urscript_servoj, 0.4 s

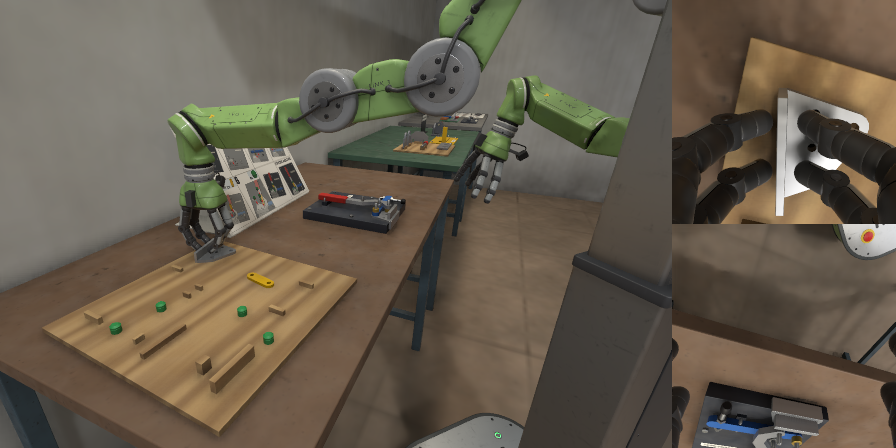R joints -5 -50 65 93 156 122 -8, 371 -96 111, 15 31 -94, -91 42 0, 126, tips 18 -74 147, 18 74 147, -18 74 147, -18 -74 147. L joints 46 22 44 19 32 -102 39, 452 580 33, 0 0 -100, -60 -80 0, 15, tips 18 16 147, 18 -15 146, -18 -15 147, -18 15 146. Torso joints 796. Base. Camera -330 617 391, 84 -38 -39, -40 -91 1
servoj([-0.0847, -0.8641, 1.1407, 1.6302, 2.7178, 2.1236, -0.1411]) # right
rq_move(0) # right
set_thumb([0.018, -0.074, 0.147]) # right
set_index([0.018, 0.074, 0.147]) # right
set_middle([-0.018, 0.074, 0.147]) # right
set_ring([-0.018, -0.074, 0.147]) # right
servoj([0.7998, 0.3795, 0.7699, 0.3294, 0.5525, -1.7801, 0.6763]) # left
rq_move(225) # left
set_thumb([0.018, 0.016, 0.147]) # left
set_index([0.018, -0.015, 0.146]) # left
set_middle([-0.018, -0.015, 0.147]) # left
set_ring([-0.018, 0.015, 0.146]) # left
set_torso([0.796])
set_base([0.000, 0.000, 0.0000])

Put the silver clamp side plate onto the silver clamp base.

servoj([0.7987, 0.3839, 0.7616, 0.3289, 0.5483, -1.7721, 0.6737]) # left
rq_move(227) # left
set_thumb([0.018, 0.013, 0.147]) # left
set_index([0.018, -0.014, 0.146]) # left
set_middle([-0.018, -0.013, 0.147]) # left
set_ring([-0.018, 0.014, 0.146]) # left
